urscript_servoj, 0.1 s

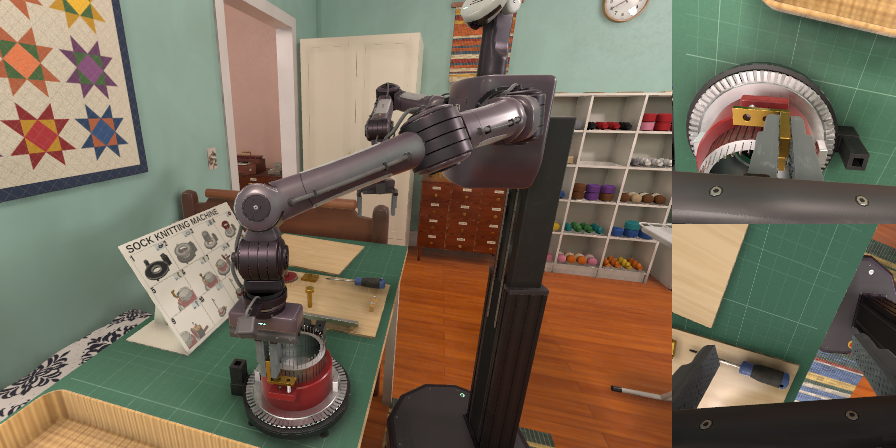R joints 110 49 -124 135 -67 -4 -109, 324 -180 217, 0 0 -100, -98 -17 0, 110. L joints 83 47 -112 41 -68 17 -10, 552 515 140, 0 -1 -100, 99 -13 0, 8. Torso joints 905. Base. Camera 422 987 560, 4 -95 -32, -100 -4 0
servoj([1.9188, 0.8635, -2.1654, 2.3563, -1.1767, -0.0663, -1.9049]) # right
rq_move(0) # right
servoj([1.4544, 0.8288, -1.9469, 0.7150, -1.1894, 0.2961, -0.1720]) # left
rq_move(238) # left
set_torso([0.905])
set_base([0.000, 0.000, 0.0000])

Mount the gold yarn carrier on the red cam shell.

servoj([1.4478, 0.8214, -1.9481, 0.7110, -1.1853, 0.2941, -0.1713]) # left
rq_move(255) # left
set_base([0.000, 0.000, 0.0006])
